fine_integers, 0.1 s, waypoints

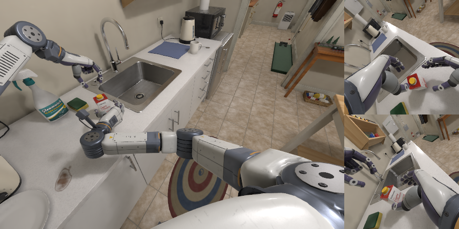R 649 76 1028, 92 29 -26, 30 -95 0, 74, tips 15 2 125, 21 91 126, 4 91 125, -12 92 122, -27 93 108. L 715 95 1125, -1 0 -100, -44 90 0, 44, tips 15 -18 124, 24 -76 125, 6 -77 125, -10 -40 66, -21 -39 60. Base. Camera 123 -31 1457, 63 -26 -73, -39 -92 0
64863,7561,102826,-23236,-3569,-17895,7385,1498,222,12462,2102,9108,12566,405,9106,12536,-1244,9221,12172,-2746,9333,10755,71523,9494,112495,7104,-30544,26,4373,1503,-1768,12419,2364,-7625,12533,587,-7657,12527,-1001,-4002,6597,-2143,-3896,5981,0,0,0

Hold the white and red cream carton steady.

64764,7502,102877,-23258,-3594,-17855,7371,1509,200,12460,2098,9121,12565,402,9093,12534,-1250,9285,12172,-2819,9291,10756,71529,9536,112499,7139,-30545,19,4436,1513,-1767,12438,2370,-7560,12542,583,-7577,12533,-1014,-4051,6622,-2071,-3897,5984,-2,-5,-1
